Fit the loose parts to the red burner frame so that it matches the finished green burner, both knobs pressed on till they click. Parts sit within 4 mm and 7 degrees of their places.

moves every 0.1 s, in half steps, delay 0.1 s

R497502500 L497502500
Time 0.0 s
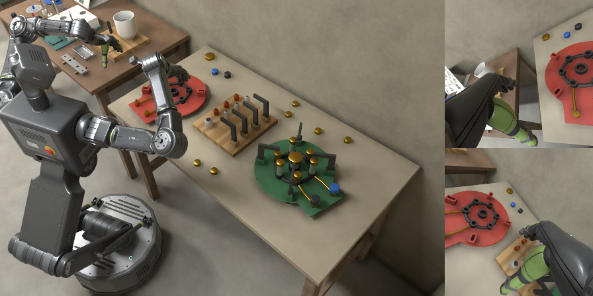C550 R439749546500600500540500592096t515488623i521606624m504606625r487607622l472604602e446729455 L369749599499600500459500409096t515512623i521394624m504394625r487393622l472396602e287711603

R498496501 L497496500
R498484501e500480500 L498484501e500482500
R497468500e500466500 L498468501e500464500
R497454500e499452498 L498456501e500454500
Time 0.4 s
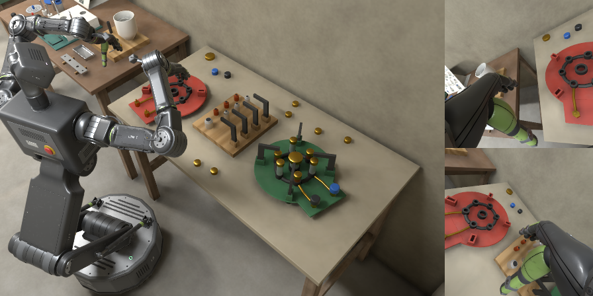C550 R439747546500600500540500592096t515488623i521606624m504606625r487607622l472604602e445727455 L369746599499600500459500409096t515512623i521394624m504394625r487393622l472396602e287710603

R498448501e496444498 L497448500e500452497
R498450501e496448498 L497450500e500454497
R497460500e500458500 L497460500e500458500
R499460498e500458500 L499462498e500458500
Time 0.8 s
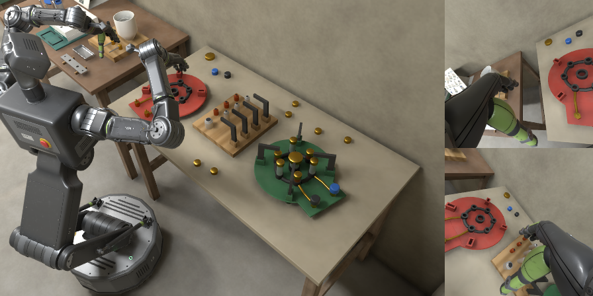C550 R439736547500600500539500592096t515488623i521606624m504606625r487607622l472604602e445716455 L369735599499600500459499409096t515512623i521394624m504394625r487393622l472396602e287700603

R500462500e500458500 L500462500e500458500
R497468500e503466500 L498468501e498460501
R497480500e506480501 L497482500e500470503
L497496500
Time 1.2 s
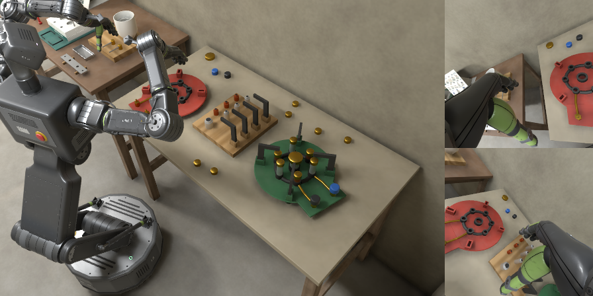C550 R439728546500600500540500592096t515488623i521606624m504606625r487607622l472604602e445708455 L369727599499600500459500409096t515512623i521394624m504394625r487393622l472396602e288691603

hold
hold
hold
hold
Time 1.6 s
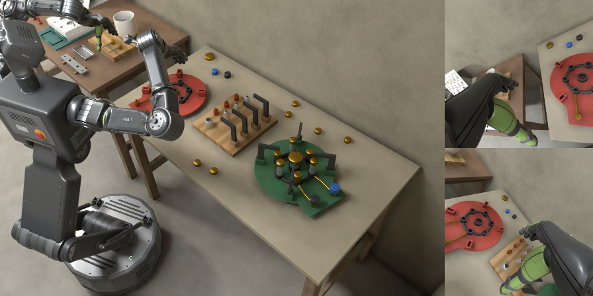C550 R439728546500600500539500592096t515488623i521606624m504606625r487607622l472604602e446708455 L369727599499600500459499409096t515512623i521394624m504394625r487393622l472396602e288690603

hold
Li501500500r500508501l500501501
Li502500500m501500500r500538496l502520507
Li502500500m502500500r502563471l505552498
Lr502552450l507562471
Lr502525452l505540452
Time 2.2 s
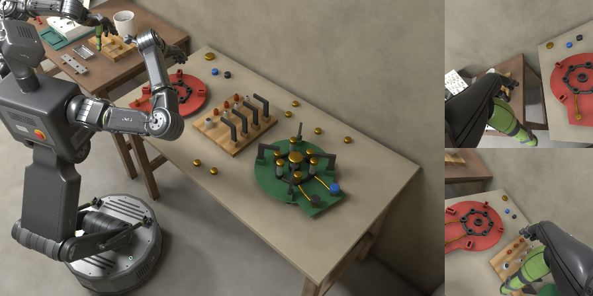C550 R439728546500600500539500592096t515488623i521606624m504606625r487607622l472604602e446708455 L369727599499600500459499409096t515512623i523395624m505394625r487435615l474422609e288690603

Lr501504474l502512464
Ll500499484
hold
R495504493 Lr500500499l500499497
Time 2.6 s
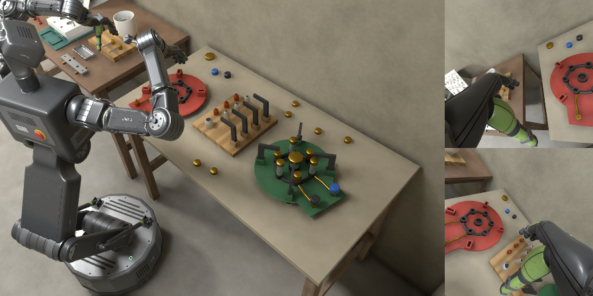C550 R439728546500600500539500592096t515488623i521606624m504606625r487607622l472604602e446707455 L369727599499600500459499409096t515512623i523394624m506394625r490460567l479461563e288690603

R496508483
R494512475e521566512
R493512476e520564518
R491512477e497522490
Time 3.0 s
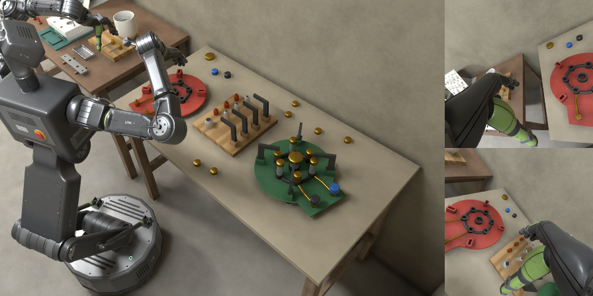C550 R439729544500600500539500592096t515488623i521606624m504606625r487607622l472604602e448715456 L369727599499600500459499409096t515512623i523394624m506394625r490460566l478460560e288690603

R490514468499502498500e468478444
R488516459e450464423
R490514468e461476444
R495508486501500502500e482494478
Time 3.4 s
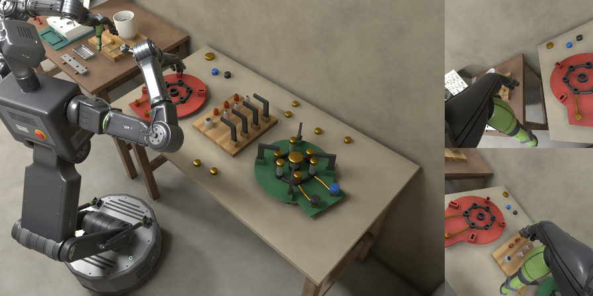C550 R437731537501600500540500592096t515488623i521606624m504606625r487607622l472604602e443715447 L369727599499600500459499409096t515512623i523394624m506394625r490460566l478460560e288690603

Re498502497
hold
hold
hold
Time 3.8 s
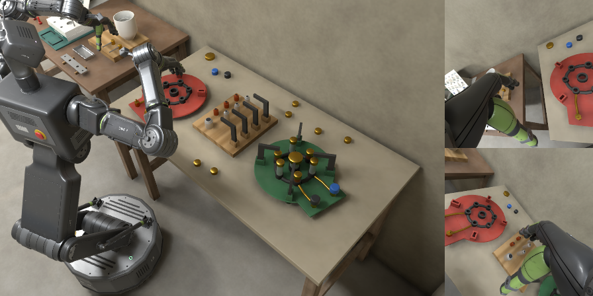C550 R437732536500600500540500592096t515488623i521606624m504606625r487607622l472604602e441714444 L369727599499600500459499409096t515512623i523394624m506394625r490460566l478460560e288689603

hold
hold
R497502500
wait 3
B501498496
B502495487
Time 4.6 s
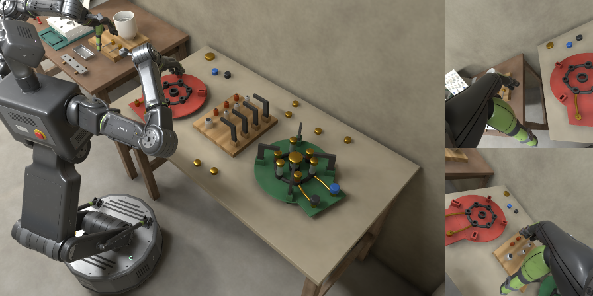C550 R436732536500600500540500592096t515488623i521606624m504606625r487607622l472604602e441714444 L369727599499600500459499409096t515512623i523394624m506394625r490460566l478460560e288690603

B503490475
B505484463
B507479452
B508475443
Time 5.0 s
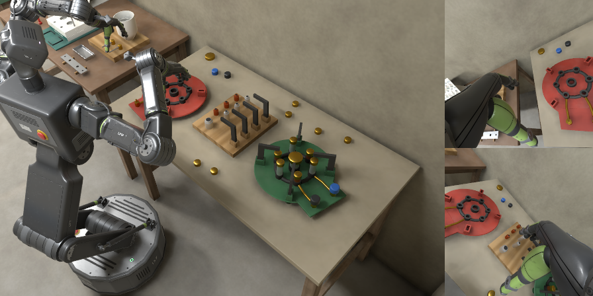C550 R444732525500600500548500588096t515488623i521606624m504606625r487607622l472604602e441714436 L382727594499600500451500413096t515512623i523394624m506394625r490460566l478460560e299690605

B508472436
B509470429
B509468424
B510467422
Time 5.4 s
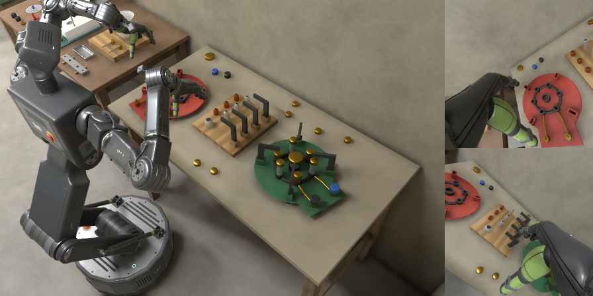C550 R459732499500600500564500577096t515488623i521606624m504606625r487607622l472604602e438714413 L412727579499600500435499424096t515512623i523394624m506394625r490460566l478460560e330690606

B510466422
B510467423
B509468426
B508471432
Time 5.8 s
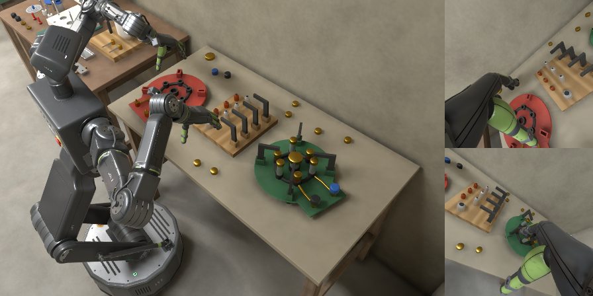C550 R469732465500600500580500560096t515488623i521606624m504606625r487607622l472604602e428714386 L442727553499600500419499441096t515512623i523394624m506394625r490460566l478460560e369690599

B508474439
B507478447
B506482457
B504487469
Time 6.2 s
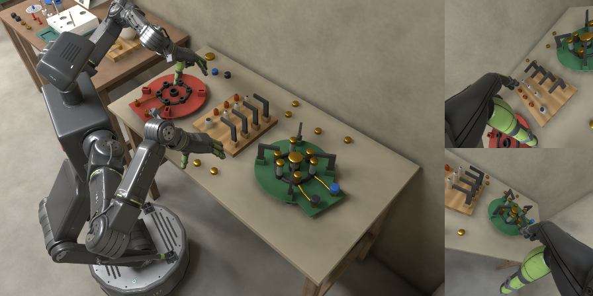C550 R471732438500600500589500545096t515488623i521606624m504606625r487607622l472604602e416714367 L460727530499600501410499456096t515512623i523394624m506394625r490460566l478460560e398690587

B503491480
hold
hold
hold
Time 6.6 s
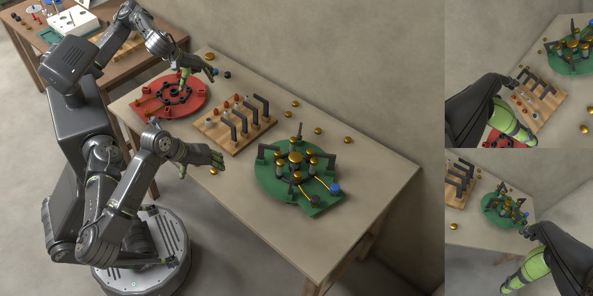C550 R471732431500600500592500540096t515488623i521606624m504606625r487607622l472604602e412714361 L465727523499600501408499461096t515512623i523394624m506394625r490460566l478460560e407690582

hold
hold
hold
hold
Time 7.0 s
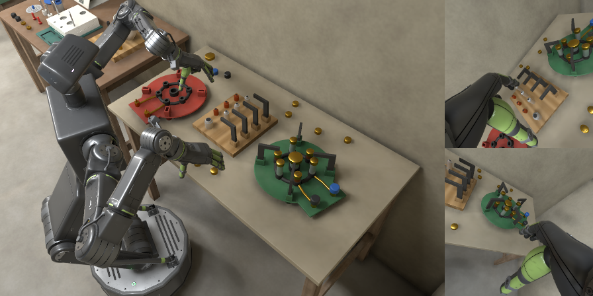C550 R471732431500600500592500540096t515488623i521606624m504606625r487607622l472604602e412714361 L464727523499600501408499460096t515512623i523394624m506394625r490460566l478460560e407690582

hold
L501504512500510500500t500489501i500515501m500512500
L503514522500520500500
L507546541500538500500t500486501i501512500m500512500
L510582556499552498500t500488500i501511500m500512500
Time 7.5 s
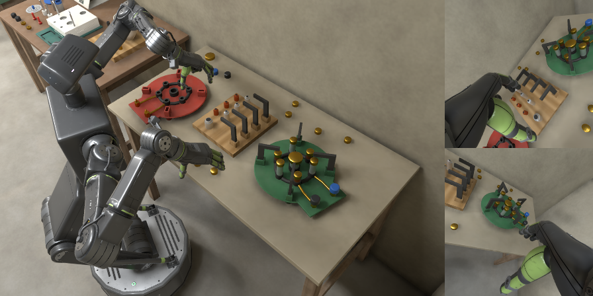C550 R471732431500600500592500540096t515488623i521606624m504606625r487607622l472604602e412714361 L465728525499600501406499467083t515503624i523407626m506403625r490460566l478460560e406692585

L511610564499558498500t500488500i500512500m500512500
L509620562499558498500t500489500i500512500m500512500e452594571
L512624558500554500500t500489500i500505500m500511500
L511624554500550500500t500497500i500504500m500505500
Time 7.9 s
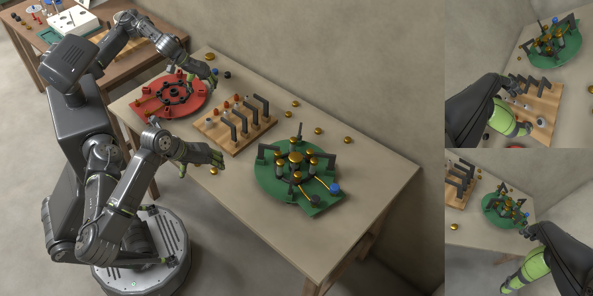C550 R471732431500600500592500540096t515488623i521606624m504606625r487607622l472604602e412714361 L468749537499600500400499507055t515489624i524421625m506418625r490460566l478460560e398711601

L507618544499542498500t500497500m500504500
L504608534499532498500t500501500i500501500m500501500
L504600519500518497500t500493499i500504499m500504499r500499499l501500499e489546505
Re500500500 L500594507t500497500i500501500m500501500l501500500
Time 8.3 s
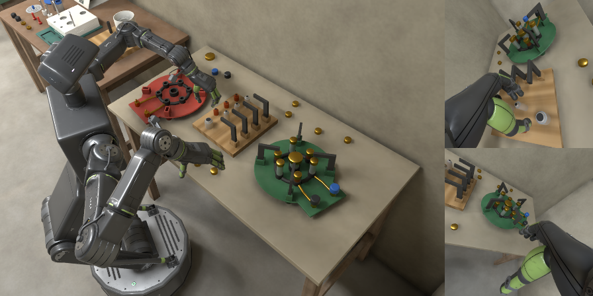C550 R471732431500600500592500540096t515488623i521606624m504606625r487607622l472604602e412714361 L470774546500600500408500538044t515484625i524425626m506424625r490460566l478460560e391727608

L498576501t500492499i500504499m500504499r500500499l500500499
L497558500500500500500t500501500i500499500m500499500r500500501l500501500
L500528500
hold
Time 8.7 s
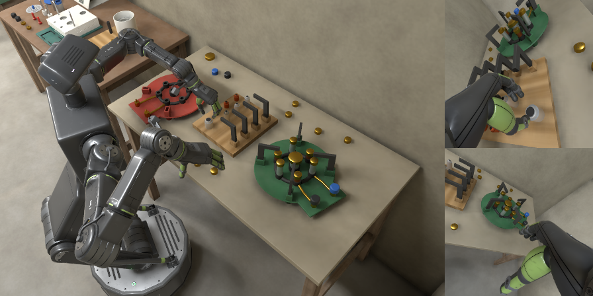C550 R471732431500600500592500540096t515488623i521606624m504606625r487607622l472604602e412714361 L470790547500600500409500541035t515478624i524428625m506427625r490460566l479461559e390735608

hold
hold
L494514502
L491528504
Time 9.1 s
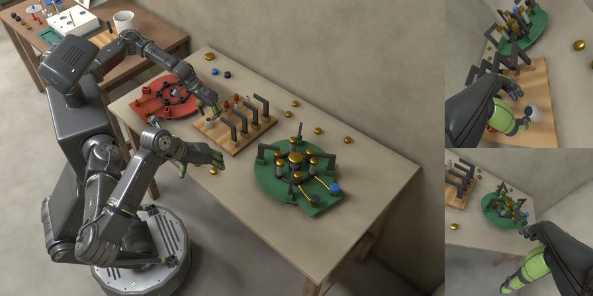C550 R471732431500600500592500540096t515488623i521606624m504606625r487607622l472604602e412714361 L470791547500600500409500541040t515481624i524426625m506425625r490460566l479461559e390736608

L491538504
L495538503t500495500i500504500m500504500e499512498
L498536501e500510497
Re503502500 L500530500i500504500m500504500e503506498
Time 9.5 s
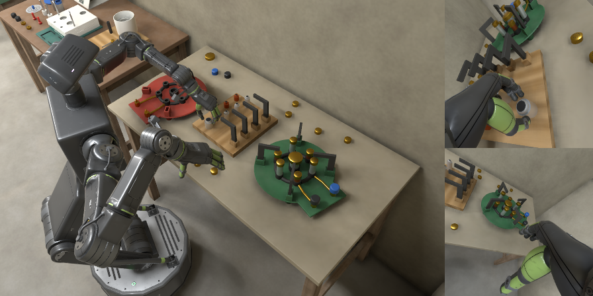C550 R471732431500600500592500540096t515488623i521606624m504606625r487607622l472604602e412714361 L469799548500600500409500541036t515479624i524428625m506427625r490460566l479461559e389739608

L500518500500500500500t500497500i500504500m500504500e502506499
L498508501t500501500i500504500m500504500
Li500499500m500504500
Lt500495500i499501500m500501500r500500499
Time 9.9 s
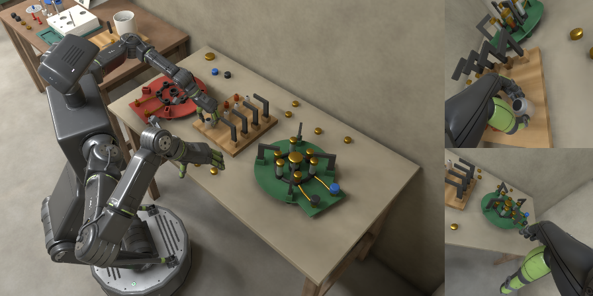C550 R471732431500600500592500540096t515488623i521606624m504606625r487607622l472604602e412714361 L469802548500600500409500541031t515478624i524431625m506432625r490460566l479461559e390740608

Lt501484497i499506499m500504499r500500497l500499498
Lt502480495i499509498m500506497l501500497
Lt501485496i499507498r500500497l501499497
Lt501484496i499509498m500507497r500500497l501499497
Lr500500497
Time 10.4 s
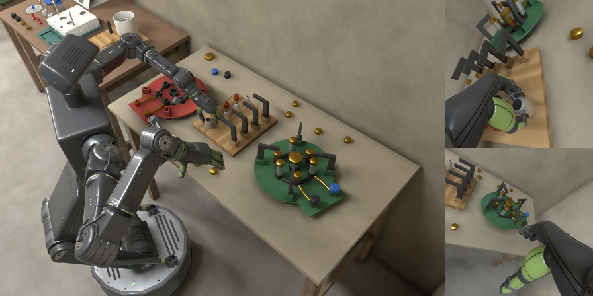C550 R471732431500600500592500540096t515488623i521606624m504606625r487607622l472604602e412714361 L469802548500600500409500541028t515475624i524431625m506432625r490460563l479461557e390740608

L499504498r500500497l500500498
Li499508498r500500497l500500498
hold
Lt502481495i499509498m500508498r500499497l500499498
Lt503479494i499511497m500509497
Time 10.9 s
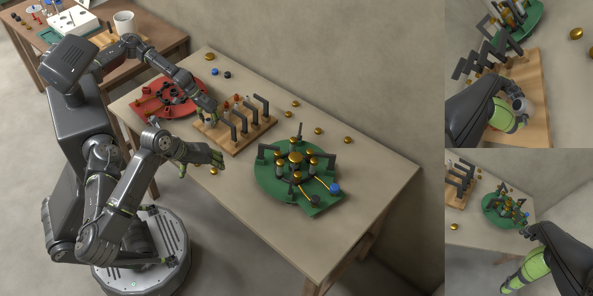C550 R471732431500600500592500540096t515488623i521606624m504606625r487607622l472604602e412714361 L469802548500600500409500541028t515475624i524431625m506432625r490460559l479460553e390740608

L498494501t503476493i499512497m500510497
L498480501t503475492i498514497m500512496r499499499l500499499
L500462500t503478494i498512497m500510497
L500452500t503476493i498513497m499512496r500499499
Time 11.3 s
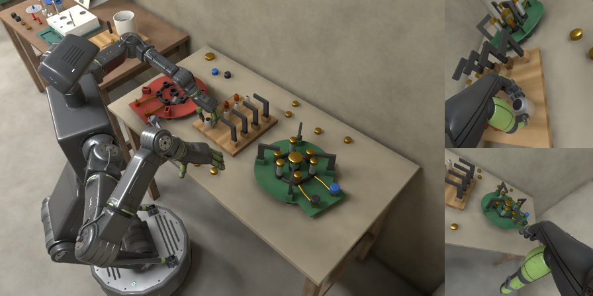C550 R471732431500600500592500540096t515488623i521606624m504606625r487607622l472604602e412714361 L469800548500600500409500541027t515475624i524431625m506432625r490459557l478459552e389739608

L491444511t502479494i499512497m499510497r500498499
L475440530t502481495i499510497m500509497
L458440554t502478494i499512497
L439448577t502476492i498513496m500511495
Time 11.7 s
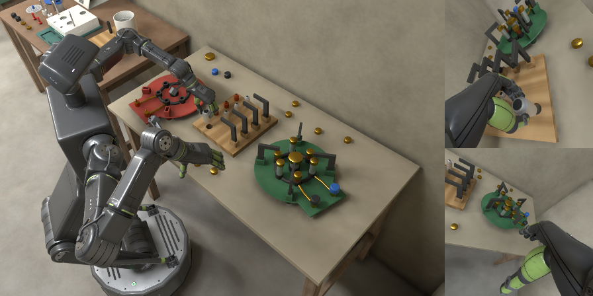C550 R471732431500600500592500540096t515488623i521606624m504606625r487607622l472604602e412714361 L466789551500600500409500541028t515475624i524431626m506433625r490457556l478458551e386734610

L429460590t503475491m499512495e394474531
L425470595e387480524
L423478596t503475492i498513496e387490514
L423486596e391496506
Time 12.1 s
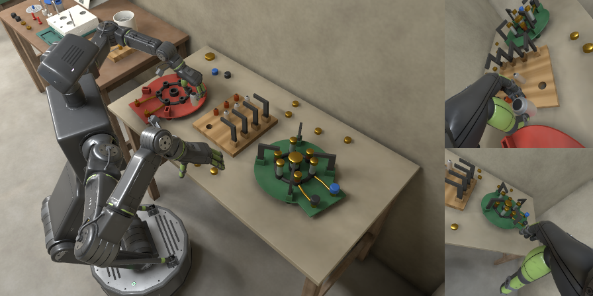C550 R471732431500600500592500540096t515488623i521606624m504606625r487607622l472604602e411714361 L453779569501600500409501541027t516475624i524431625m506433625r490457556l478458551e364729617

L424494598e397498497
L424504598e403500491
L429518590
L439530577
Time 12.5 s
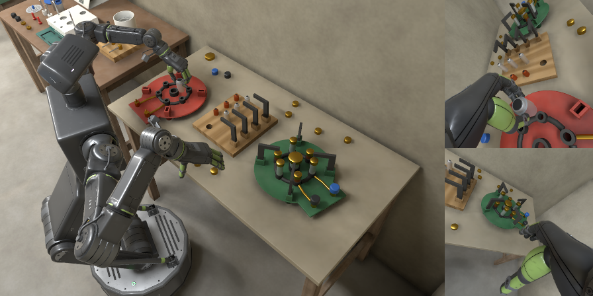C550 R471732431500600500592500540096t515488623i521606624m504606625r487607622l472604602e412714361 L437777590501600500409501541027t516475624i523431625m505433625r490457556l478458551e341729617

L456534558
L474536536
L487528516t501475492m500511496
L496514505
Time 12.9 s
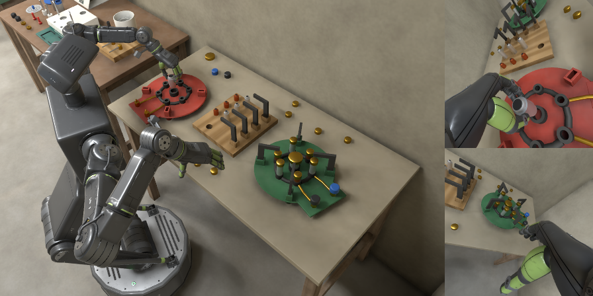C550 R470732431500600500592500540096t515488623i521606624m504606625r487607622l472604602e412714361 L427784603500600499409501541027t516475624i523431625m505433625r490457556l478458551e331729614

hold
hold
hold
L500502497
L500508497
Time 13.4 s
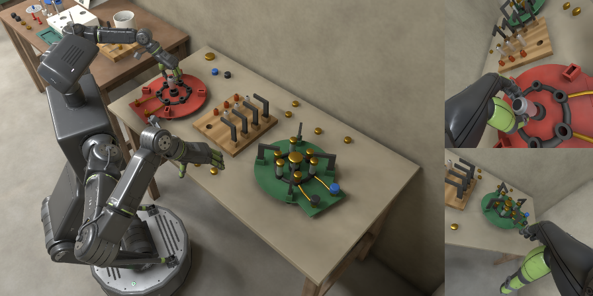C550 R471732431500600500592500540096t515488623i521606624m504606625r487607622l472604602e412714361 L427786604500600500409500541027t515475624i523431625m506433625r490457556l478458551e331730614

L500512497
L500512497
L500512497
L500512497
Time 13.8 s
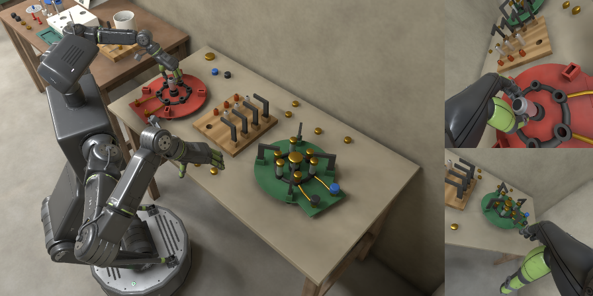C550 R471732431500600500592500540096t515488623i521606624m504606625r487607622l472604602e412714361 L427788603500600500409500541027t515475624i523431625m506433625r490457556l478458551e331730614

L500512500
L500512500
L500514500
L500512500
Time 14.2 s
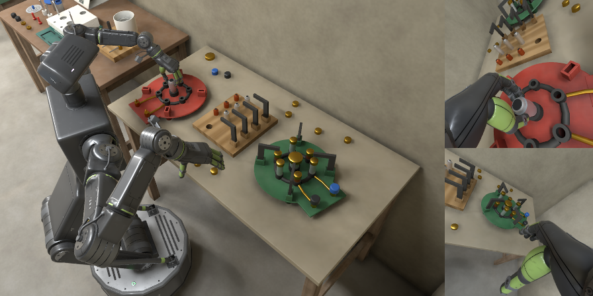C550 R471732431500600500592500540096t515488623i521606624m504606625r487607622l472604602e412714361 L427790603500600500409500541027t515475624i523431625m506433625r490457556l478458551e332730614

L500512500
L500512500
L500512500
L500512500
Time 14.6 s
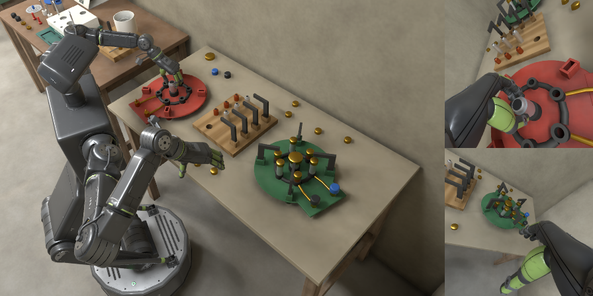C550 R471732431500600500592500540096t515488623i521606624m504606625r487607622l472604602e412714361 L427793603500600500409500541027t515475624i523431625m506433625r490457556l478458551e332731615

L500512500
L500512500
L500508500
hold
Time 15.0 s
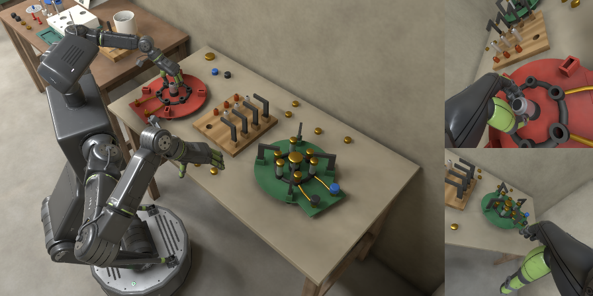C550 R471732431500600500592500540096t515488623i521606624m504606625r487607622l472604602e412714361 L427795603500600500409500541027t515475624i523432625m506433625r490457556l478458551e332731615

hold
Lt501483496i499509498m500507498
L500504500t500496499i500502499m500502499
L500502500t500501500i500498500m500499500
Lt500503500i500496500m500496500
Lt500506500i500494500m500493500r500501501l500500501
Lt500506500i500494500m500493500r500502503l501502503
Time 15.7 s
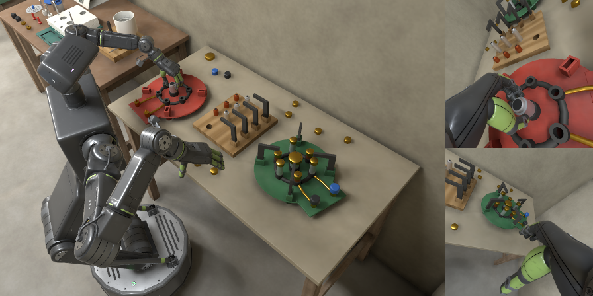C550 R471732431500600500592500540096t515488623i521606624m504606625r487607622l472604602e412714361 L427795603500600500409500541032t515477624i523429625m506431625r490457556l478458551e332731615

Lt500504500i500498500r500503504l500501503
Lt500501500m501499500r500501506l500502505
L499496498r500501504l500501503
L499472498
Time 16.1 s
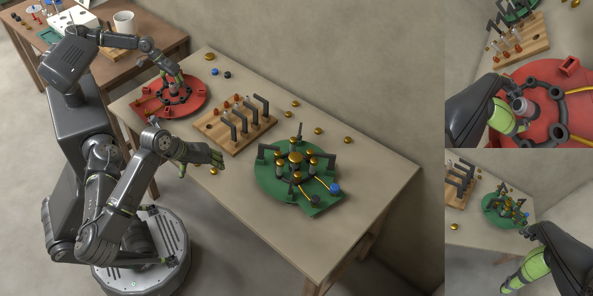C550 R471732431500600500592500540096t515488623i521606624m504606625r487607622l472604602e412714361 L427795603500600500409500541043t515482624i523425625m506424625r490459560l478460555e332731615

L503446500t500495500i500504500m500505500r500500504l501500503
L513436498500496500500
L530438494500492500500t500495500i500504500m500505500
L570452488500486500500t500499500i500501500m500500501l500500501
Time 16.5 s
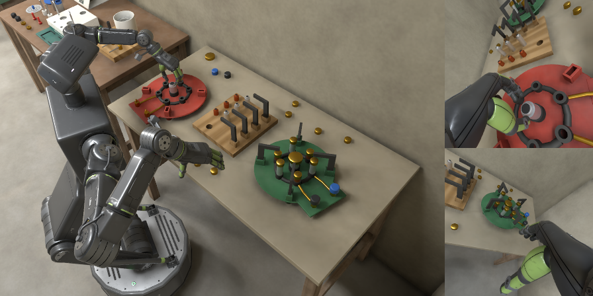C550 R470732431500600500592500540096t515488623i521606624m504606625r487607622l472604602e412714361 L428785603500600500408500540035t515479624i523428625m506428625r490460565l479461559e332730615

L609468481500478500500t501494499i500502500m500503499r500500499e601494522
L631490478500474500500t500498500m500501500r500501500e624492515
L636508477500474500500t501492499i500504500m500505499r500500499l500500499e631496505
L635522476500472500500t500502500i500499500m500499500r500500501l501500500e633502491
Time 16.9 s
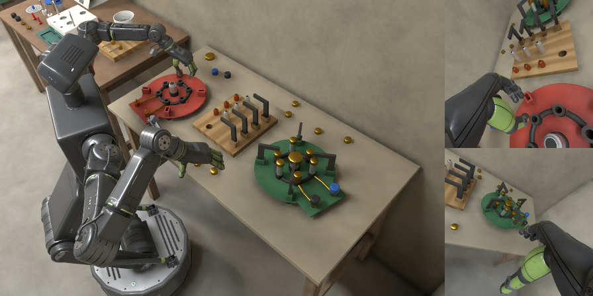C550 R471732431500600500592500540096t515488623i521606624m504606625r487607622l472604602e411714361 L448777599500600500403500526028t515474624i523430625m506431625r490460566l478461559e351729617

L636524477502472499500t500502500i501500500m500499500e633504480
L636526477502472499500l500500501e633508467
L631534478500472497500e628512456
L618544480500476497500e613518449
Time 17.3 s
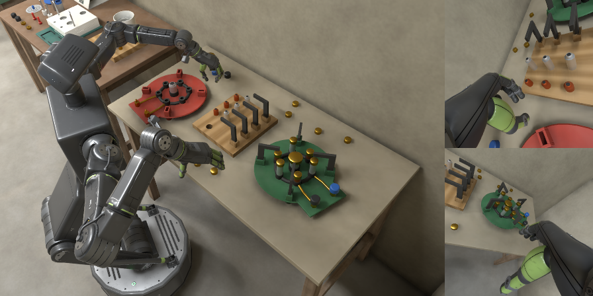C550 R471732431500600500592500540096t515488623i521606624m504606625r487607622l472604602e412714361 L477782594499600500400499506029t515475624i524431625m506431625r490460566l479461560e379730613

L599550484502480499500i499500500e597522446
L566550490502486499500e566518458
L535546495502490499500e538516473
L514528500e514514488
